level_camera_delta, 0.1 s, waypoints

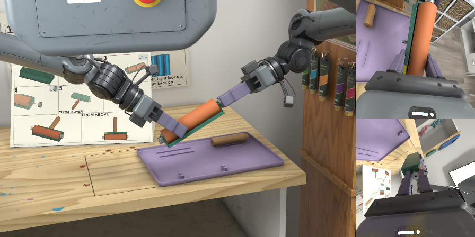R 96 411 1306, -86 43 -27, 13 -33 -94, 21. L -20 471 1276, 79 61 1, 20 -23 -95, 52. Base. Camera 1444, -1 33 94, 100 4 0

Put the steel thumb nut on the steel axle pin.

R498499499426536477494 L501498500518491507460 B501500500
